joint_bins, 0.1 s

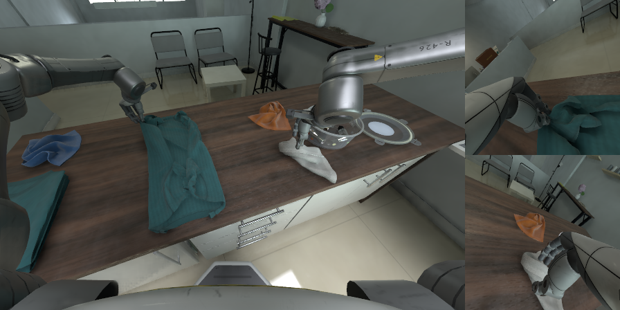R joints 110 73 -105 126 -114 68 -84, 534 -228 1004, 1 0 -100, 97 -25 1, 45, tips 14 20 134, 25 81 135, 6 81 135, -11 82 131. L joints 90 58 -105 59 -104 65 -94, 770 453 919, 0 0 -100, -52 -85 0, 0, tips 17 -41 135, 26 -54 136, 6 -53 136, -11 -51 131. Torso joints 681. Base. Head 0 49. Camera 134 0 1377, 66 0 -75, 0 -100 0

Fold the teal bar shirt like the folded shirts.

128 128 128 128 128 128 128 110 128 128 128 128 128 128 128 128 128 128 128 128 125 129 128 128 127 123 125 0 128 128 128 128 128 128 128 128 128 128 128 128 128 128 128 128 128 128
